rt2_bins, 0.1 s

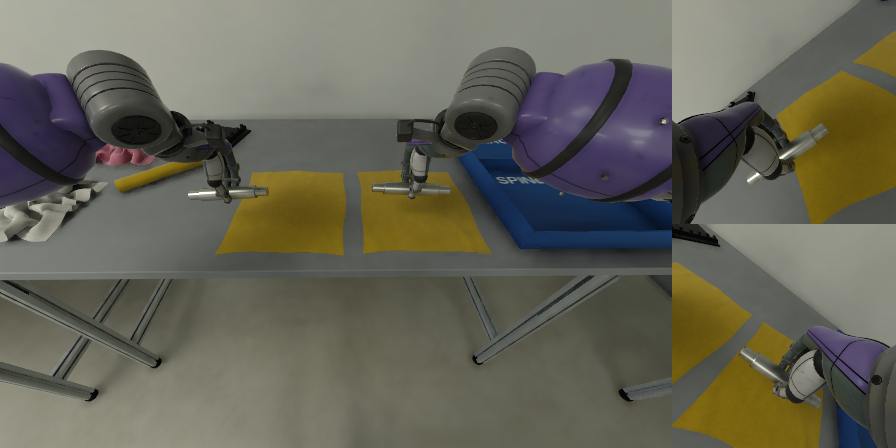R 566 -146 953, 0 0 -100, 100 1 0, 19, tips 15 30 124, 21 65 125, 3 64 125, -13 64 122. L 554 204 953, 0 0 -100, -100 -1 0, 19, tips 14 -30 124, 21 -64 125, 4 -64 125, -13 -64 123. Base. Head 0 46. Camera 188 -1 1239, 70 0 -72, 0 -100 0

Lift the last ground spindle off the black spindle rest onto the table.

0 128 128 128 128 128 128 243 128 128 128 128 128 128 128 128 128 128 128 128 128 128 128 128 128 128 243 128 128 128 128 128 128 128 128 128 128 128 128 125 123 128 128 128
